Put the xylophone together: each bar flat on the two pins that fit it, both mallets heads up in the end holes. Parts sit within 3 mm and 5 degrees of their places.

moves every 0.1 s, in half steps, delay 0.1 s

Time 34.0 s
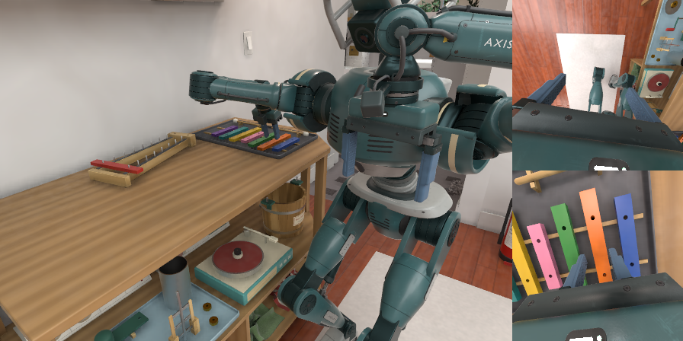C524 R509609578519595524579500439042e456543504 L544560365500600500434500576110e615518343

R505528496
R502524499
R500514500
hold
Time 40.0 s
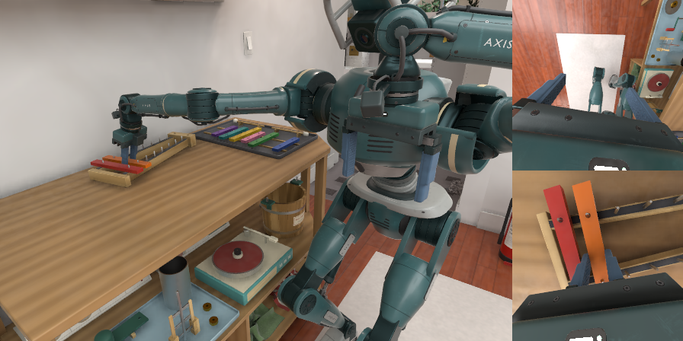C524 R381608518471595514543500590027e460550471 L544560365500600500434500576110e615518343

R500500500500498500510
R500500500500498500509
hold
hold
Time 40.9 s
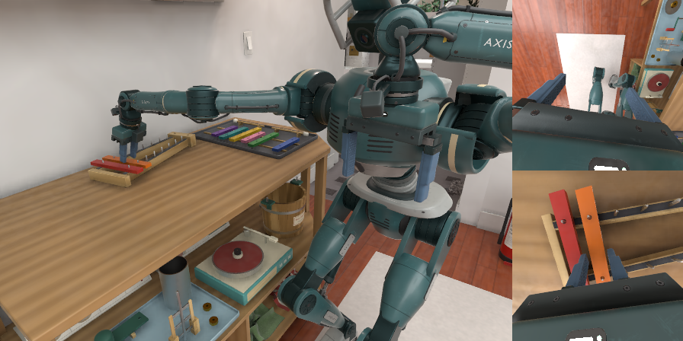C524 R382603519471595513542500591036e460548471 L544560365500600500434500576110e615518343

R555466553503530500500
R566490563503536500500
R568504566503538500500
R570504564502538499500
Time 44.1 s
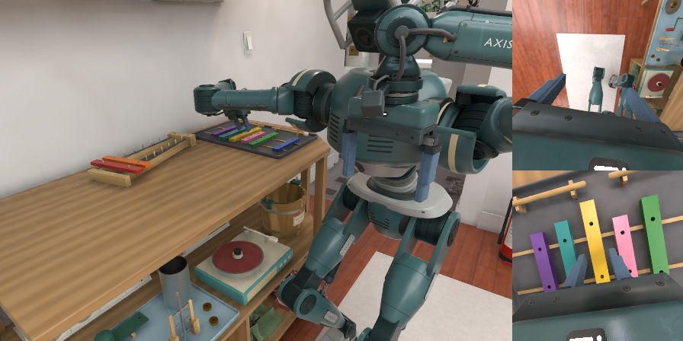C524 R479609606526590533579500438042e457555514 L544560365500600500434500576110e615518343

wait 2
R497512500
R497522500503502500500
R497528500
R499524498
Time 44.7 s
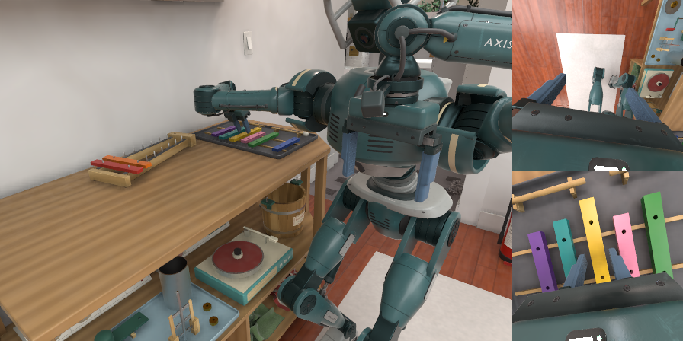C524 R479611606527590534579500438042e457556513 L544560365500600500434500576110e615518343

R499514498
hold
hold
R500500500500498500460
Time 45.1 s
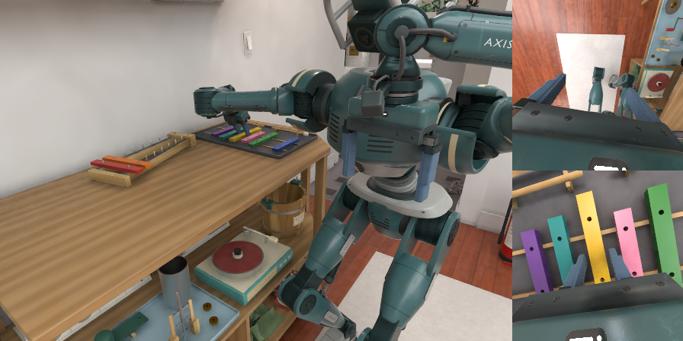C524 R479614606527590534578501438042e457557513 L544560365500600500434500576110e615518343

R500500500500498500460
R500500500500500500463
hold
R500496500
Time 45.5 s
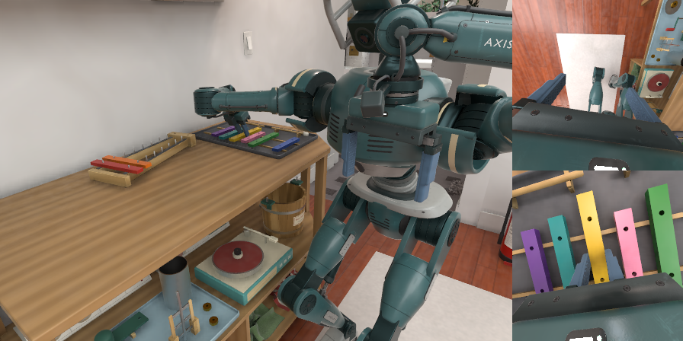C524 R479614606526590535579501438027e457557513 L544560365500600500434500576110e615518343

R500476500
R497448500
R487422490500492500500
R472412479500484500500
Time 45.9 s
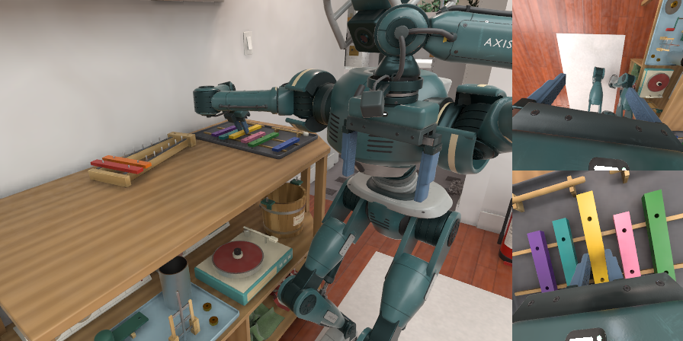C524 R479609606526590535579501438027e457556513 L544560365500600500434500576110e615518343

R453436464500474500500
R437472451499466498500
R428494442499460498500
R428498442500460500500
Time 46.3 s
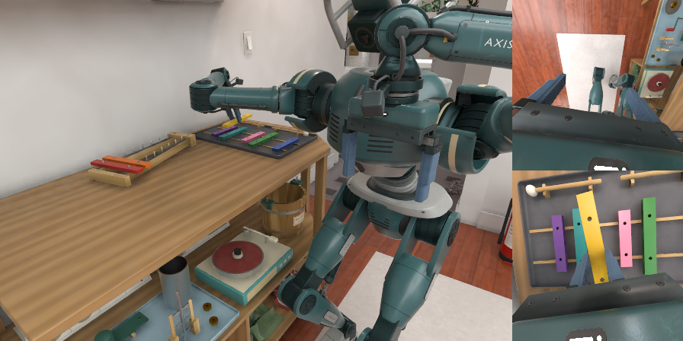C524 R470596599520590538588500453027e456551503 L545560365500600500434500576110e615518343

R428500442500460500500e503496433
R427502441498460501500e505498437
R425500442500460500500
R428498442500460500500
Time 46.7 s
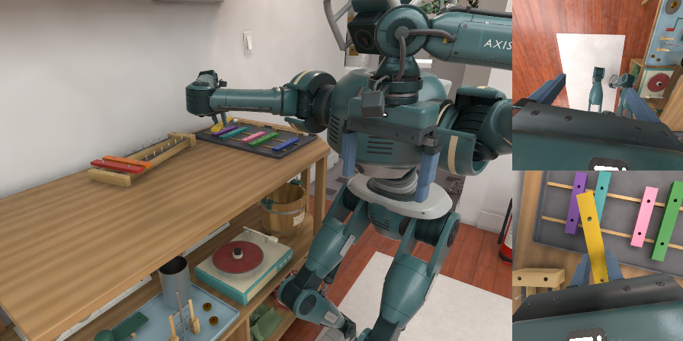C524 R454596586508590543598500481027e456550489 L544560365500600500434500576110e615519343

R428502442500460500500
R427502441498460501500
R427500441498460501500
R428498440500460500500
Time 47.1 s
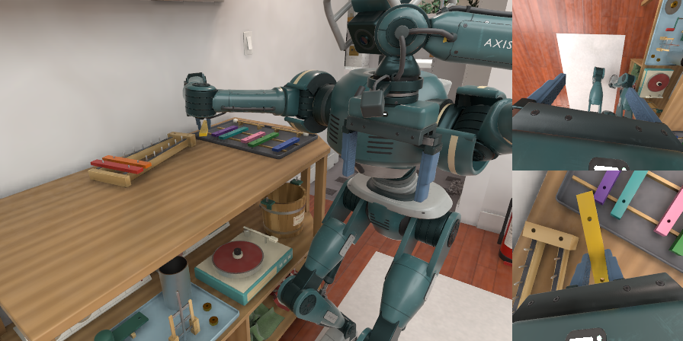C524 R439596574496590543600500510027e458548478 L544560365500600500434500576110e615519343

R428500440500460500500
R425500439498460501500
R428500440498460501500
R428498440501460502500
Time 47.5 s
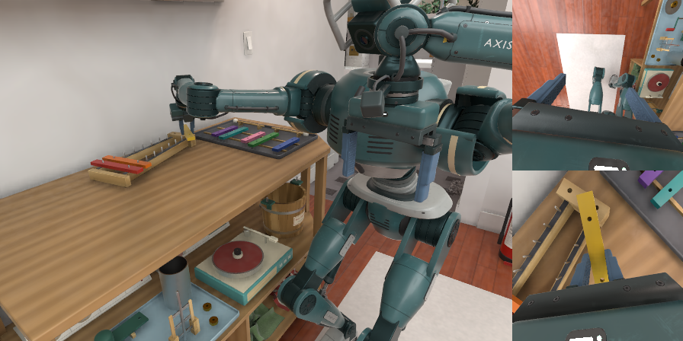C524 R424596562484590540592500538027e461547470 L544560365500600500434500576110e615519343

R428500440501460502500
R427500438500460500500
R429500437498460501500
R430498438498460501500
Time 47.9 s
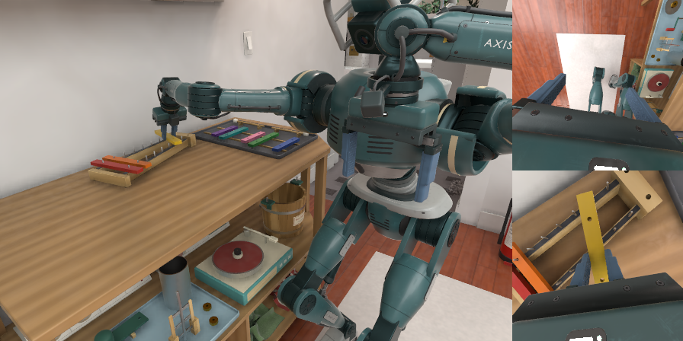C524 R409596549473590534578500563027e463546466 L544560365500600500434500576110e615519343

R430498438498460501500
R430500438500460500500
R435504442500464500500
R444508450500468500500
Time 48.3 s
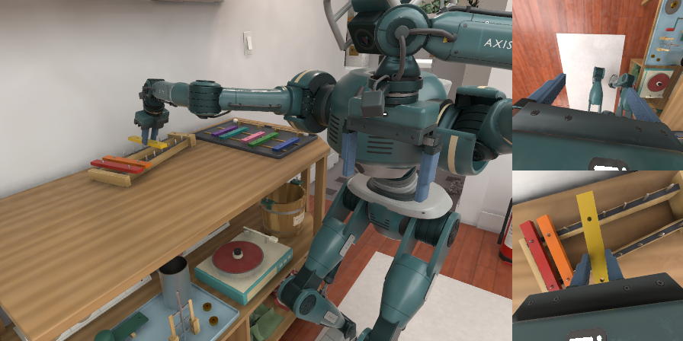C524 R394596536464590524556500583027e463545466 L544560365500600500434500576110e615519343

R466516471498480501500
R488520489
R500516500
hold
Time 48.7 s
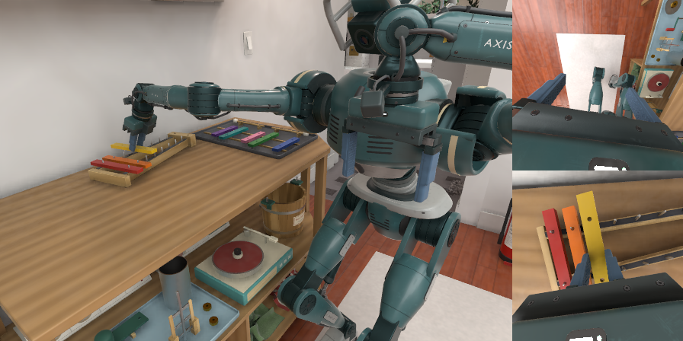C524 R386599529461590518543500590027e462546467 L544560365500600500434500576110e615519343

R500502500
R500500500
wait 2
R501508502503498500500
R501516502
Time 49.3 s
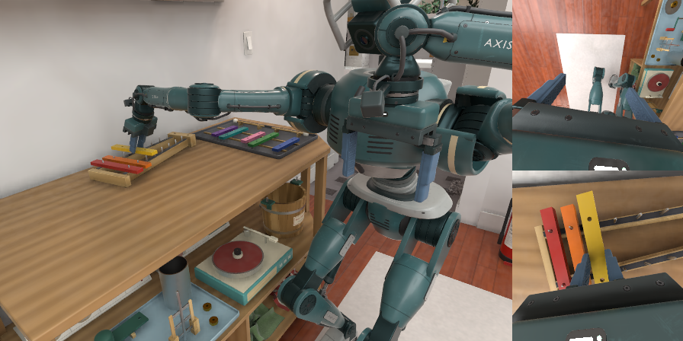C524 R386600529461590518543500590027e462546467 L544560365500600500434500576110e615519343

R500522500
R500522500
R500524500
R500524500
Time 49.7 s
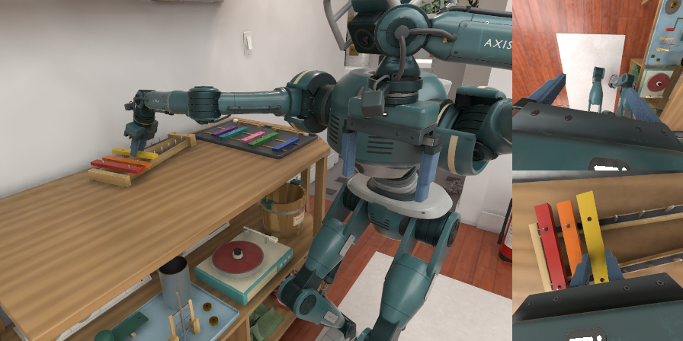C524 R386604529461590519542499591027e462549467 L544560365500600500434500576110e615519343

R500516500
hold
hold
R500500500500500500510
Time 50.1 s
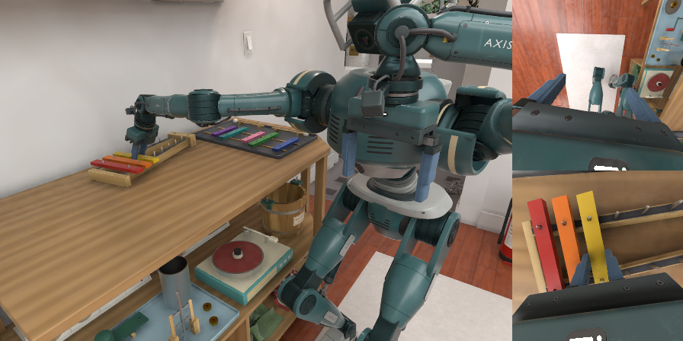C524 R386607529461590519542499591027e462550467 L544560365500600500434500576110e615519343

R500500500500500500509
hold
R500500500
R500488500
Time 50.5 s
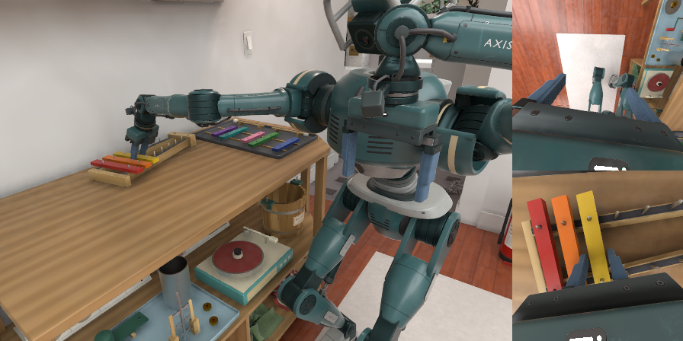C524 R386607529461590519542499591036e462550467 L544560365500600500434500576110e615519343

R500466500
R513448507500506500500
R533442519500516500500
R556452532500526500500
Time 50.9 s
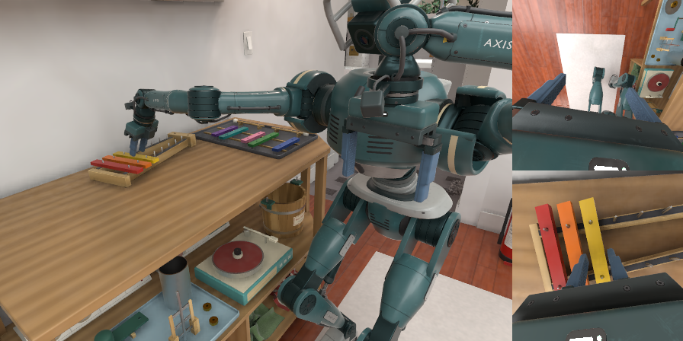C524 R387601529461590520543499590036e462547467 L544560365500600500434500576110e615519343

R573478539500534500500
R579498544500538500500
R580504546500538500500
R580504546499538498500
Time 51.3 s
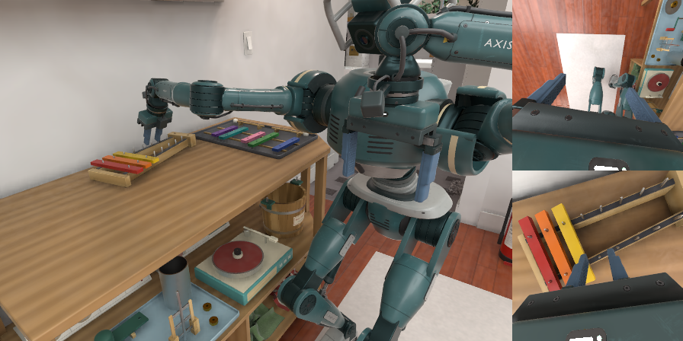C524 R401595537466590528563500578036e465544462 L544560365500600500434500576110e615519343

R582504544500538497500
R582504544502538499503
R584502543500538500500
R584502543500538500500
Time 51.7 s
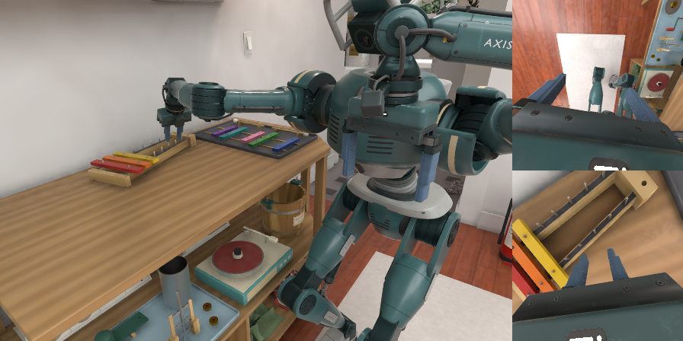C524 R418596546475590536581500558039e466545460 L544560365500600500434500576110e615519343

R582504544499538498500
R582504544500538497500
R584504543502538499500
R582502542500538500500
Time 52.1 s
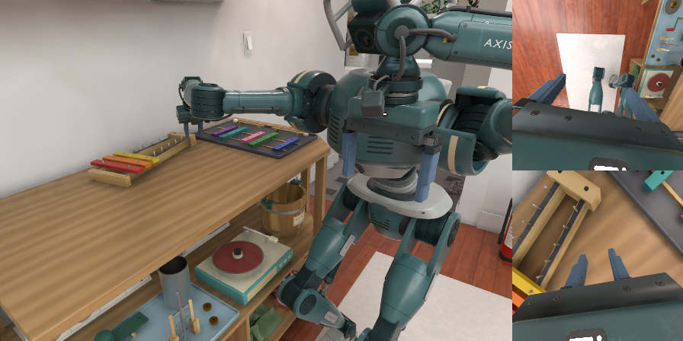C524 R436597556485590541594500534039e465546461 L544560365500600500434500576110e615519343

R584502543500538500500
R584502543500538500500
R582504542500538500500
R584502540499538498500
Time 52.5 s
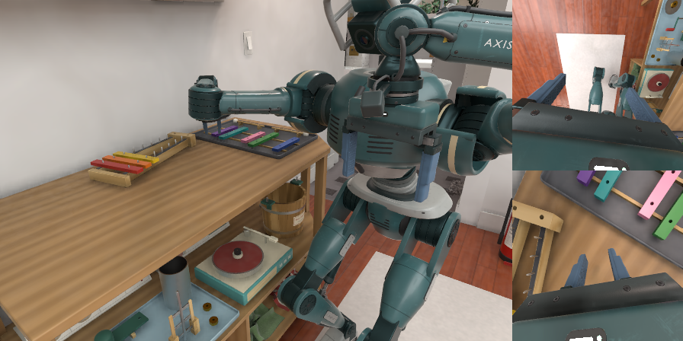C524 R453597565497590544600501507039e462547466 L544560365500600500434500576110e615519343

R584502540499536498500
R584502540500538500500
R581504540500538500500
R582504542502538499503
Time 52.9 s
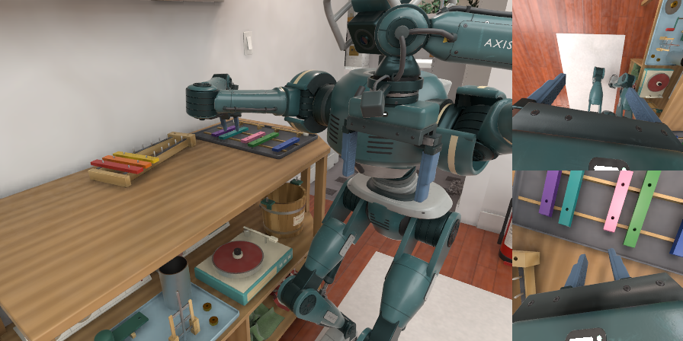C524 R471598573508590542598501479039e459548476 L544560365500600500434500576110e615519343

R581502540502536499500
R583502539500538500500
R581506537500536500500
R568518533500530500500
